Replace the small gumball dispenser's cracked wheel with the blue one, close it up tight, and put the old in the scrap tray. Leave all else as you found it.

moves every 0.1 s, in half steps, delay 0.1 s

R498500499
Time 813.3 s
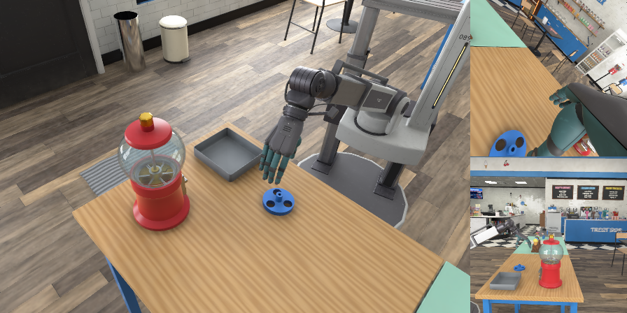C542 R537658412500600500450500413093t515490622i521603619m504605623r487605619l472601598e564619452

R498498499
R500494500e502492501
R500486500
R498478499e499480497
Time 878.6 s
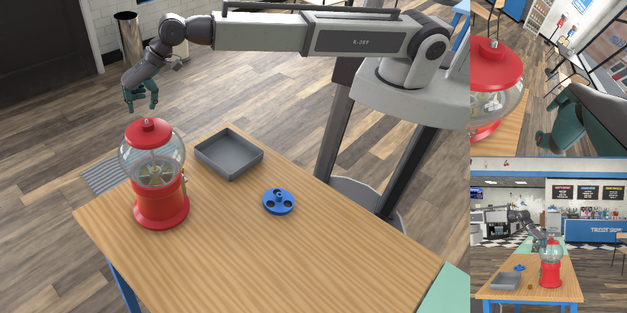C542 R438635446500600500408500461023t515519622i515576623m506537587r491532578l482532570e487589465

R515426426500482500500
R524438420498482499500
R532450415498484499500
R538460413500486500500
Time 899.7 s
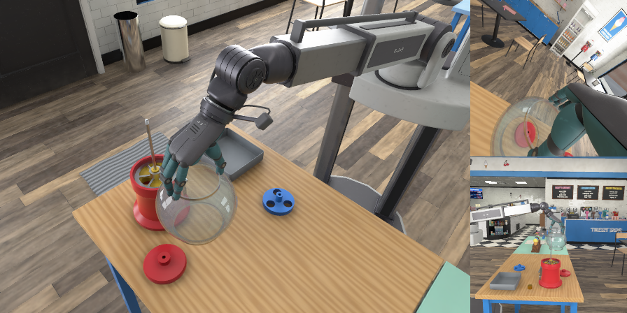C542 R485624362500600500422500438092t515492622i521599621m504600623r487597619l472595602e524577397

R537584448500490500500t500533501i499489503m501488501
R535584447500490500500
R535582447500490500500
R534584453497490501500
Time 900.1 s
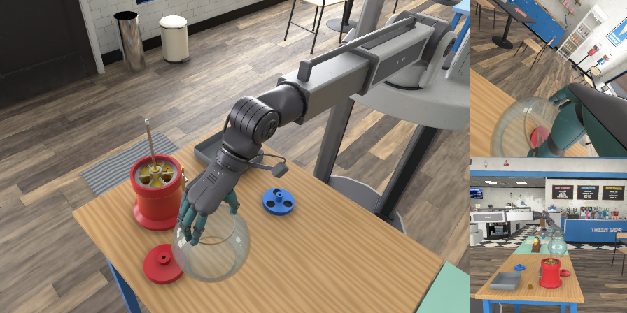C542 R494645349500600501427501432092t515492622i521599621m504600623r487597619l472595602e531597386

R529584459497490501500
R519578472500492500500
R510570485t500525502i500492502m500491501r500496501
R503552495500498500500t500508501i500497500m500497500r500499500
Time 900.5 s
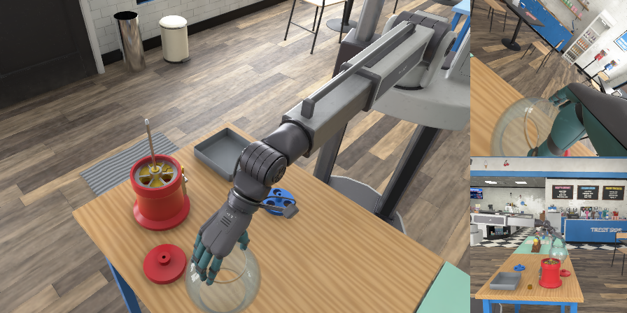C542 R499661341500600500431500427092t515492622i521599621m504600623r487597619l472595602e533609382

R500532500t500499500i500501500m500501500r500501500
R499516502l500501500
Rm500501500r500501500
Rt499500500i500501500m500501500r500501500l500502499
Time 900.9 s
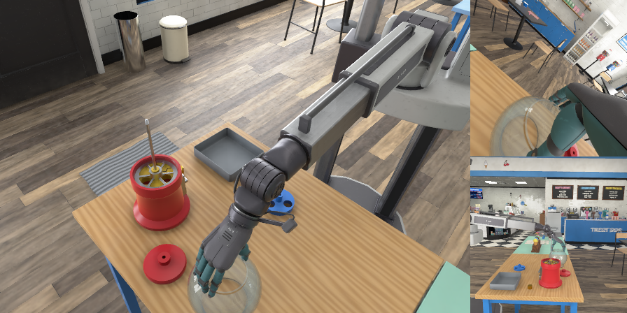C542 R500669341500600500432500427093t515490622i521600620m504602623r487598619l472595602e533616381

Rt500498499i500503499m500503499r500503500l500503499
Rt500494496i500509496m500508497r500504500l500506497
Rt502490494i500511494m500512495r500515495l500512492
Rt499490495i500512493m500511494r500516493
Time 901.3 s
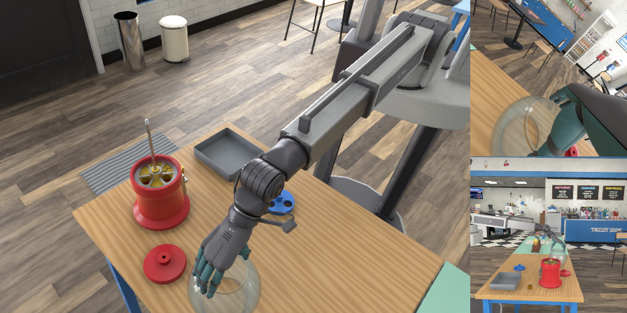C542 R500670341500600500432500427093t515486619i521606618m504607621r487602619l472600599e533617381

R500488500t498495498i500507495
R500470500t499499499i500502497l500505496
R498460499
R498462499
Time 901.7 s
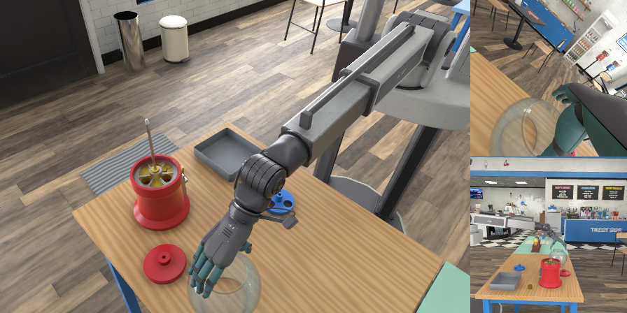C542 R500665341500600500432500427093t514479616i521615612m504616616r487617613l472610592e533614381

R500474500
R500488500
hold
R498500499
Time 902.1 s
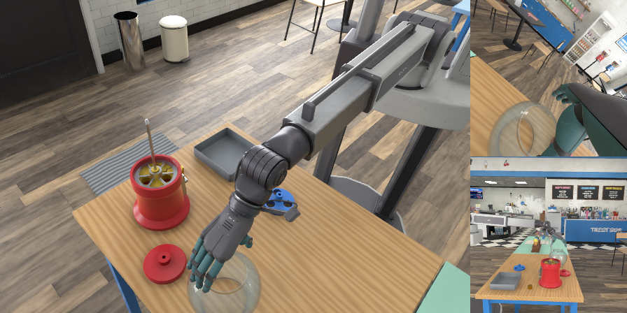C542 R500661341500600500432500427093t515479616i521614612m504616616r487617612l472612591e534609381

hold
hold
hold
R499500502
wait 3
Rt500500501m500499500
Rt500502502i498497502m500484504r500492503l500499501
Rt501506504i496493505m500455500r500463506l500484510
